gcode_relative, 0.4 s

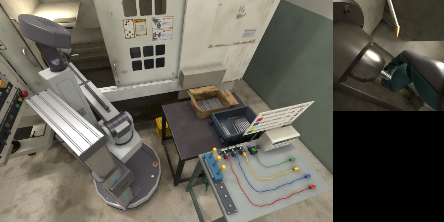R 238 820 283, 38 48 -79, 54 57 61, 22, tips 15 29 122, 24 66 123, 6 66 123, -8 29 72, -18 31 63. Base. Camera -235 -574 1020, 53 38 -76, 62 -79 3

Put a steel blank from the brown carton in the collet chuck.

G91 G1 X27.6 Y-21.4 Z-1.4 A-0.1 B-0.1 C3.7 S22.6
M100 (ring) 0.3 0.7 2.5
M100 (little) -0.3 0.8 4.8
